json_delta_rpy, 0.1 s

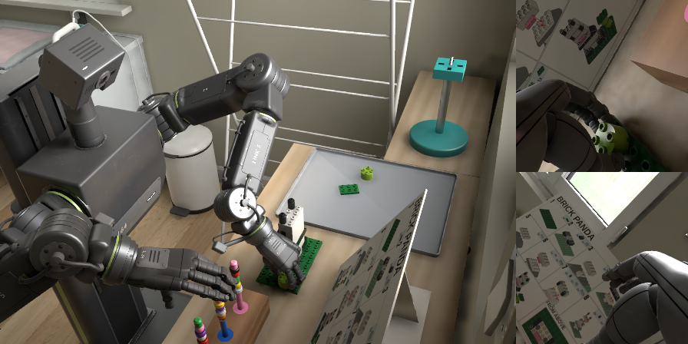R 471 -281 286, 31 14 -94, 85 40 34, 81, tips 13 -10 103, 18 89 104, 3 90 105, -11 90 102, -24 88 86. L 487 -12 23, 7 19 -98, -96 28 -1, 28, tips 13 -18 104, 22 -59 105, 6 -59 105, -8 -36 48, -18 -35 43. Base. Camera 771 -652 854, -36 70 -61, 91 40 -8

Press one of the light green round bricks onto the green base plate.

{"left": {"position": {"x": 0.6, "y": -0.6, "z": 9.9}, "grip": 0.44, "thumb": {"thumb_x": 0.0, "thumb_y": 4.2, "thumb_z": -0.1}, "index": {"index_x": -0.2, "index_y": -4.4, "index_z": 0.0}, "middle": {"middle_x": 0.0, "middle_y": -4.3, "middle_z": -0.2}, "ring": {"ring_x": 0.1, "ring_y": 1.2, "ring_z": 1.1}, "little": {"little_x": -0.3, "little_y": 0.0, "little_z": 0.9}}}
